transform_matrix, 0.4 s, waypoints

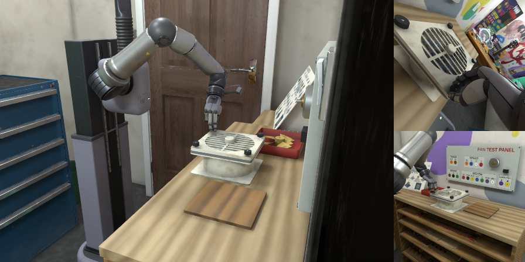R 431 -22 107, 0 0 -100, 8 -100 0, 15, tips 13 25 104, 20 52 105, 5 52 105, -8 36 47. Base. Camera 777 -1035 463, -36 87 -33, 92 38 0
matrix: 0.997 0.076 0.003 0.431 0.076 -0.997 0.003 -0.022 0.004 -0.003 -1.000 0.107; gripper: 0.015; thumb: 0.013 0.025 0.104; index: 0.020 0.052 0.105; middle: 0.005 0.052 0.105; ring: -0.008 0.036 0.047
base: 0.000 0.000 0.000

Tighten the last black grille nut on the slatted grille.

matrix: 0.901 0.434 0.001 0.431 0.434 -0.901 0.004 -0.022 0.003 -0.003 -1.000 0.108; gripper: 0.016; thumb: 0.013 0.023 0.104; index: 0.020 0.054 0.105; middle: 0.005 0.053 0.105
